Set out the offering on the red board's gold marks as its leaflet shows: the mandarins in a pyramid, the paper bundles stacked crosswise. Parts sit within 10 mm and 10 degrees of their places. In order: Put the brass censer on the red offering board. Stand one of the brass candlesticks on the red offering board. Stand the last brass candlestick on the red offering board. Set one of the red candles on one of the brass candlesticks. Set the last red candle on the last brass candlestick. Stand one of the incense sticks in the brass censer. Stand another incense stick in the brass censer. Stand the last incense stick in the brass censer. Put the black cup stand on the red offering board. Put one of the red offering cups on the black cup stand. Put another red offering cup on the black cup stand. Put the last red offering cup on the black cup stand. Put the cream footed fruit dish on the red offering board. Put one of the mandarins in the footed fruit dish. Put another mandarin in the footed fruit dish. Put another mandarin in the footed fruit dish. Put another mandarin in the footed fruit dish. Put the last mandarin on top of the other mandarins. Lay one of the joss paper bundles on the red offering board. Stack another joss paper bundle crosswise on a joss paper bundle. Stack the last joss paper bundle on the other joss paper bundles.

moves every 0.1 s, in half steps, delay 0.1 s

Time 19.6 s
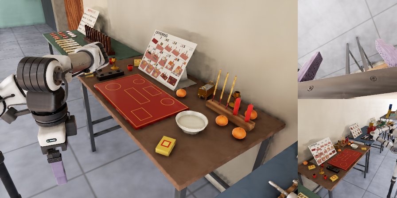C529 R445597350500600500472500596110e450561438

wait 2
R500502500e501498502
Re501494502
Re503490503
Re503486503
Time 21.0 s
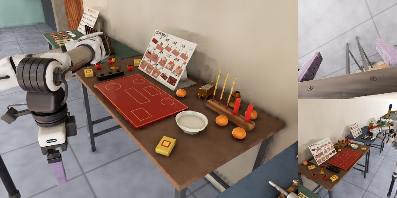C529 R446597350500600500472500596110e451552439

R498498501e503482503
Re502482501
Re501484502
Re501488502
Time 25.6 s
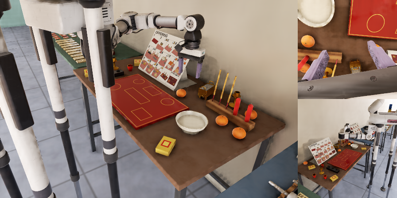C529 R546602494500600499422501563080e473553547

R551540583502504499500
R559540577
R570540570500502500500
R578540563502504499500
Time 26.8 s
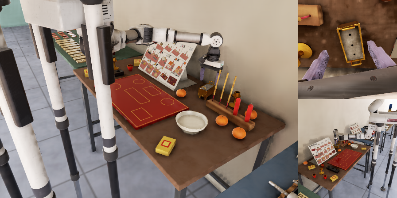C529 R582629531500600500426500567080e492566539

R501500498500500500500
hold
hold
hold
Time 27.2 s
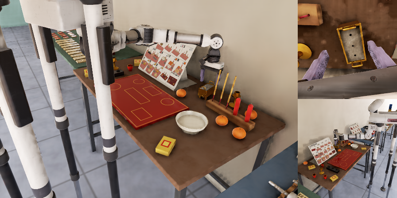C529 R582630531500600500426500567080e493566539

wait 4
R497508511
R496522524
R496548522
R499566513500500500460
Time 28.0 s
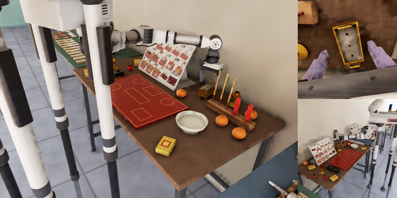C529 R582633534500600500426500567080e492567539

R499562504500500500460
R501542502502500499460
R500522500502500499460
R500506500500500500460
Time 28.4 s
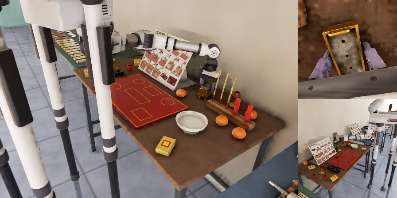C529 R582644535500600500426500567053e493573538

R500502500500500500490
R500502500500500500490
R500502500500500500490
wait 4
R500486500
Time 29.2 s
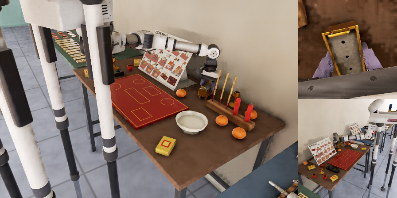C529 R582645535500600500426500567052e492573538

R498470501501498502500
R486446502500490500500
R468430503500480500500
R448432506500472500500
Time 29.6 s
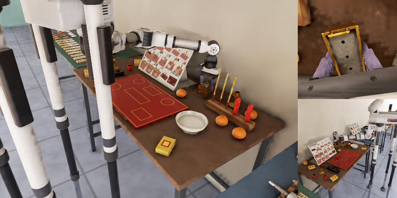C529 R580638535500600500423500564052e491570539

R438442507500466500500
R429450507500462500500
R427454506500462500500e428488524
R423458507500462500500e425494521
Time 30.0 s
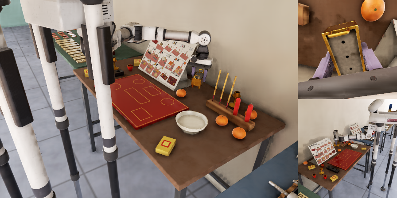C529 R566626536500600501410500543052e479565545

R421464508500462500500
R419470508498462501500
R417476507498462501500
R415482507500462500500
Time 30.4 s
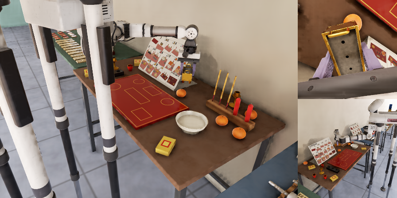C529 R550620538500600500401500517052e462563550

R415488507500462500500
R415496509500462500500
R415504509498462501500
R417510507498462501500
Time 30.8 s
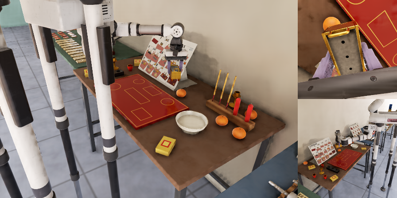C529 R532619540500600501401500489052e445563551

R419516506500464500500
R419522508501464502500e417522480
R421528508501462502500e425526476
R429538505500464500500e428526473
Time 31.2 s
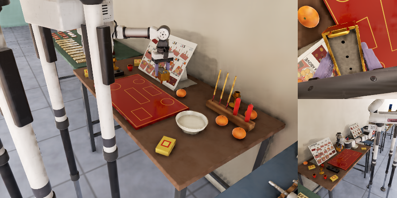C529 R515624542500600500407500463052e427566548

R439548505500468500500
R461546503500480500500
R484538500
R496522499
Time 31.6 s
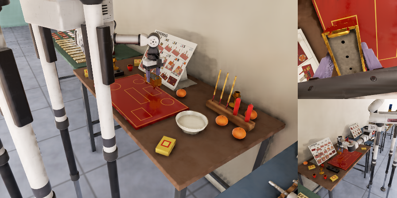C529 R504634543500600500416500446052e414572542

hold
hold
hold
R499506502
R497518503
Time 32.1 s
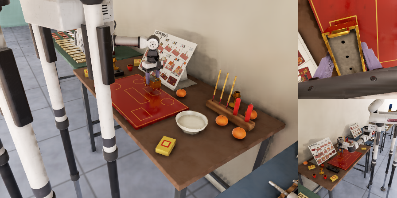C529 R504636543500600501416500446052e414573542

R496522501498502501500
R498520501498502501518
R500512500
R500504500
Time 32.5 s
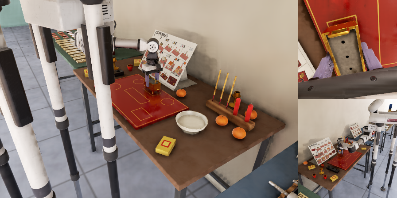C529 R503640544500600500416500446052e414575541

hold
R499500498
hold
hold
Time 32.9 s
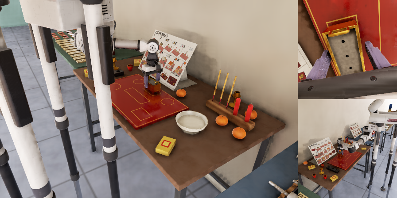C529 R503641543500600500416500446070e414575541

R500500500
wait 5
R500502500
hold
hold
hold
